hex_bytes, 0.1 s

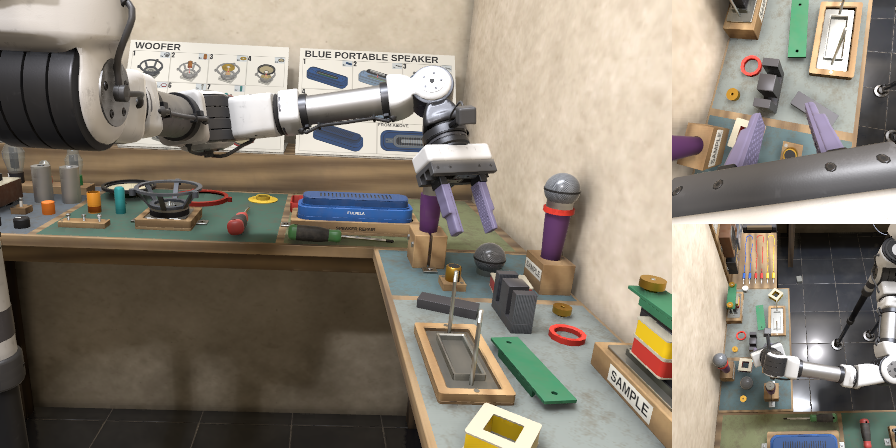R 206 212 736, 24 79 -57, -92 1 -39, 48. Base. Camera 329, 1 29 96, 100 -5 0

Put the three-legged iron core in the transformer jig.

82C79886A76784D8A38F9800800800
